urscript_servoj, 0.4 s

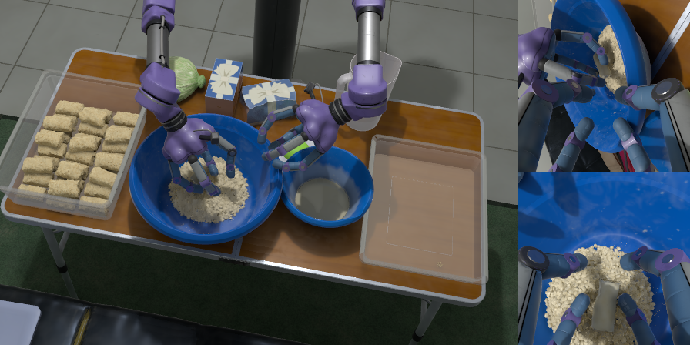R joints 24 20 69 71 -86 105, 714 -335 85, 41 40 -82, 8 -91 -41, 66, tips 0 -43 179, 42 0 179, 0 43 179, -42 0 179. L joints 51 -18 27 68 -84 -19, 707 -191 163, 1 -81 -59, -71 41 -57, 46, tips 0 33 177, 33 0 178, 0 -33 178, -33 -1 178. Camera 1576 -462 1440, -53 15 -83, 21 98 4
servoj([0.4123, 0.3454, 1.2068, 1.2441, -1.5043, 1.8368]) # right
rq_move(169) # right
set_thumb([0.000, -0.043, 0.179]) # right
set_index([0.042, 0.000, 0.179]) # right
set_middle([0.000, 0.043, 0.179]) # right
set_ring([-0.042, 0.000, 0.179]) # right
servoj([0.8944, -0.3201, 0.4751, 1.1806, -1.4610, -0.3306]) # left
rq_move(194) # left
set_thumb([0.000, 0.033, 0.177]) # left
set_index([0.033, 0.000, 0.178]) # left
set_middle([0.000, -0.033, 0.178]) # left
set_ring([-0.033, -0.001, 0.178]) # left

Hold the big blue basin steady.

servoj([0.4215, 0.4182, 1.3998, 1.3681, -1.7089, 2.0555]) # right
rq_move(168) # right
set_index([0.043, 0.000, 0.179]) # right
set_middle([0.000, 0.043, 0.178]) # right
set_ring([-0.043, 0.000, 0.179]) # right
servoj([0.8907, -0.3156, 0.4710, 1.2172, -1.4575, -0.3531]) # left
rq_move(189) # left
set_thumb([0.000, 0.035, 0.179]) # left
set_index([0.035, 0.000, 0.179]) # left
set_middle([0.000, -0.035, 0.179]) # left
set_ring([-0.035, 0.000, 0.179]) # left
